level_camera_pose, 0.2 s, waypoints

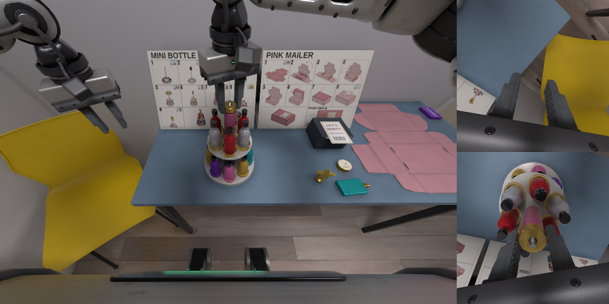R 3 225 315, 0 100 -1, -89 0 -45, 33. L -288 262 285, 0 100 0, -89 0 -46, 32. Base. Head 0 53. Camera 489, 0 80 61, 100 0 0
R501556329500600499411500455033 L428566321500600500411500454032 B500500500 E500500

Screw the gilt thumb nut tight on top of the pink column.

R501556329500600499407500464024
